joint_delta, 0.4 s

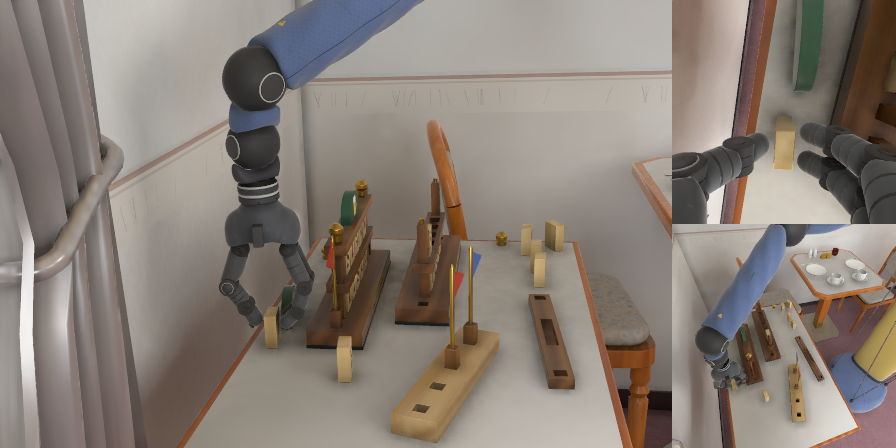R joints 80 21 -117 48 -62 13 -48, 960 -300 52, -3 0 -100, -98 18 3, 28, tips 0 -26 177, 15 24 178, -15 24 178. Torso joints 859. Base. Camera 978 854 541, -10 -95 -29, -99 12 -5

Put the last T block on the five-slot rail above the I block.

R500500500500500500500485t500508500i500492500m500492500 B500500500
